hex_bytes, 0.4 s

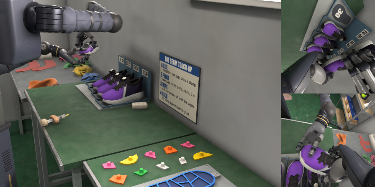R -296 379 1801, 33 94 -6, -93 34 16, 85, tips 15 -4 124, 21 97 125, 4 94 125, -12 93 122, -27 102 104. L -299 391 1731, 93 -36 5, -36 -93 6, 19, tips 16 -31 123, 22 -66 125, 4 -64 125, -12 -60 121, -28 -62 109. Base. Camera 1504, 0 34 94, 100 0 0

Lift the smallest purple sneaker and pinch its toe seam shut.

80080080080080080027A8008008007FF7F48028008008008008008007FD7BF81B800800800800800800F6D800800800800800800800800800800800800800800800800800800
